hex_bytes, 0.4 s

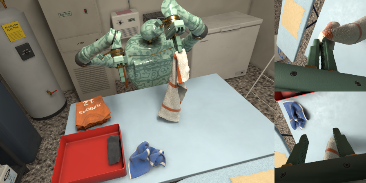R -136 468 752, 7 94 -34, -20 35 92, 50. L 153 344 749, 12 78 -62, -30 62 72, 6. Base. Camera 1584, -7 60 80, 99 12 0

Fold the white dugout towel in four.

8008008008008008008C7800800800800800800EFA800800800
